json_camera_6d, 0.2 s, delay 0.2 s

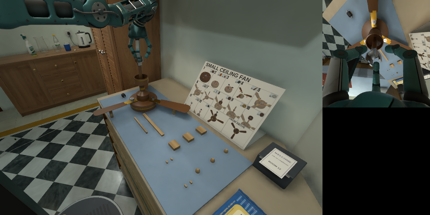R -112 -272 814, 2 81 58, 86 28 -43, 50, tips 0 -34 152, 29 17 153, -29 17 152. Base. Camera 566, -2 -81 -58
{"arm": {"position": [-0.112, -0.272, 0.814], "rotation": [0.512, -0.507, 0.693, 0.859, 0.280, -0.429], "gripper": 0.050, "thumb": [0.000, -0.034, 0.152], "index": [0.029, 0.017, 0.153], "middle": [-0.029, 0.017, 0.152]}, "base": [0.000, 0.000, 0.000]}

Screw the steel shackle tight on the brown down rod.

{"arm": {"position": [-0.110, -0.272, 0.813], "rotation": [0.812, -0.354, 0.464, 0.583, 0.458, -0.671], "gripper": 0.050, "thumb": [0.000, -0.034, 0.152], "index": [0.029, 0.016, 0.153], "middle": [-0.029, 0.017, 0.152]}, "base": [0.000, 0.000, 0.000]}
